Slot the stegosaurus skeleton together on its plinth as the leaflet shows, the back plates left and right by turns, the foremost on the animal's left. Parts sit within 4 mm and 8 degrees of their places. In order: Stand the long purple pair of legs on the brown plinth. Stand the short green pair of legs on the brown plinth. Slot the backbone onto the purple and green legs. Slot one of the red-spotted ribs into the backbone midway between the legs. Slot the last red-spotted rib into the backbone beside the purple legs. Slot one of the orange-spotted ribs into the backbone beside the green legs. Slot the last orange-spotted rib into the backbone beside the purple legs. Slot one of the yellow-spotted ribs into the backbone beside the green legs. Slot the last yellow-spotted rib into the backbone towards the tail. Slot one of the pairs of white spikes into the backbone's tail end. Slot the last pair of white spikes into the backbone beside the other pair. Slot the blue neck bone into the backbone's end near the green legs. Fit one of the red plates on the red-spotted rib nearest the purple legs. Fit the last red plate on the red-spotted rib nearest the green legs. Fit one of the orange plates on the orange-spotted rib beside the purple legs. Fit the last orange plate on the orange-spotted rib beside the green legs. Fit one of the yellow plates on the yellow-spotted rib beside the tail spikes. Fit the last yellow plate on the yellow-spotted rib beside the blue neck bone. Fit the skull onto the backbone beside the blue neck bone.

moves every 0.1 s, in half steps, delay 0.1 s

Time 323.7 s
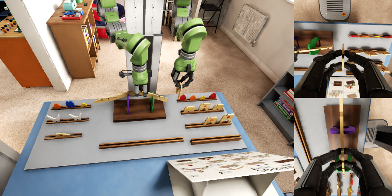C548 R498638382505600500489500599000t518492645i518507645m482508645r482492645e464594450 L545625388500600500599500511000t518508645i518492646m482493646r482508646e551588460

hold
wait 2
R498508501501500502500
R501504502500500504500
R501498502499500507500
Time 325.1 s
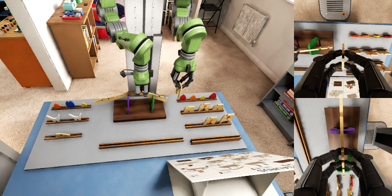C548 R498638382501600500489500599000t518492645i518508645m482508645r482492645e465593450 L545625387500600500599500511000t518508645i518492646m482493646r482508646e551588460

R499506503500500496500
R498508501502500495500
R496508502
R496508502501500497500
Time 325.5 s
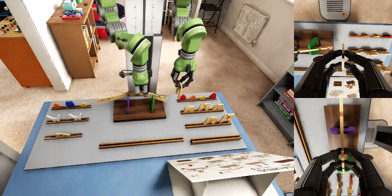C548 R498638382505600500489500599000t518492645i518508645m482508645r482492645e464593450 L545625388500600500599500511000t518508645i518492646m482493646r482508646e551588460

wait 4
R497508504
hold
R495508503
R493510504 Lt500478488r500464474
R492510502
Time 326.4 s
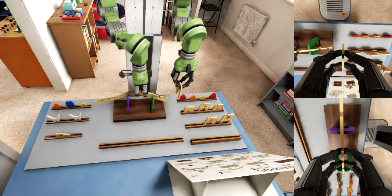C548 R498638382505600500489500599000t518492645i518508645m482508645r482492645e464594450 L545625387500600500599500511000t518508645i518492646m482493646r482508646e551588460

R493510499
R491510500501500497500
hold
R492510502501500497500
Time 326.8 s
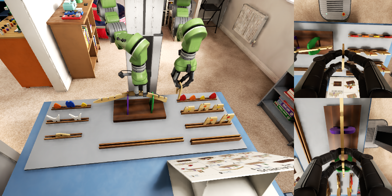C548 R497638382506600500489500599000t518492645i518508645m482508645r482492645e464594450 L545625388500600500599500511000t518508645i518493645m482493646r482508646e551588460

Ri500465476
hold
hold
hold
